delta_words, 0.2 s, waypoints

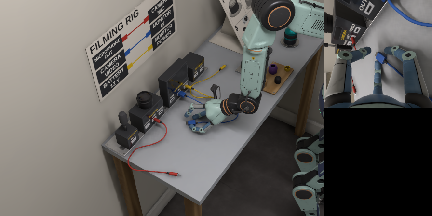R -4 1287 1142, -79 57 22, 55 82 -16, 37, tips 0 -27 146, 23 13 146, -23 13 147. Base. Camera 1309, -7 73 68, 100 9 0

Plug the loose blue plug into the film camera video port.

R left 4 down 1 away 23 ccw 5 open 1t500499500i502503501m502503500 B500500500
